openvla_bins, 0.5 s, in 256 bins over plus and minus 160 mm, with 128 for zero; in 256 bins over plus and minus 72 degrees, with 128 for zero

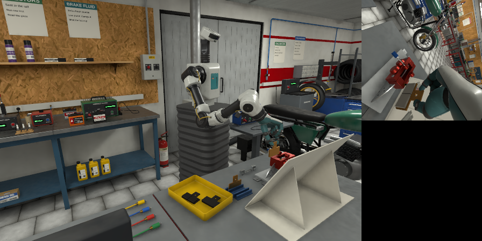R 432 101 930, 24 96 -12, 86 -15 48, 11, tips 15 29 124, 15 65 125, 7 45 63, -10 42 56, -22 42 51. Base. Camera 533, -3 -97 -25

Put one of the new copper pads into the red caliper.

181 117 159 128 128 128 0 128 128 128 128 128 128 128 128 128 128 128 128 128 128 128 128 128 128
